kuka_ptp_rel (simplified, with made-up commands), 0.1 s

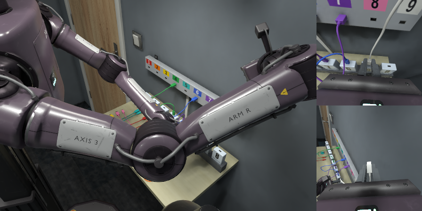R joints 70 22 -19 53 -84 -7 5, 705 -102 475, 36 81 -47, 87 -12 47, 15. L joints 50 -4 -88 54 10 -77 -87, 629 -40 121, 73 33 -60, 41 -91 0, 11. Torso joints 946. Base. Camera 280 -587 796, 20 75 -63, 97 -26 0

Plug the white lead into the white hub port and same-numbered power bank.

R: PTP_REL {A1 0.10, A2 -0.02, A3 -0.06, A4 -0.25, A5 0.02, A6 0.04, A7 -0.13}
R: GRIP(0.3)
L: PTP_REL {A1 -0.11, A2 -0.36, A3 -0.10, A4 -0.78, A5 -0.02, A6 0.42, A7 0.16}
L: GRIP(0.0)
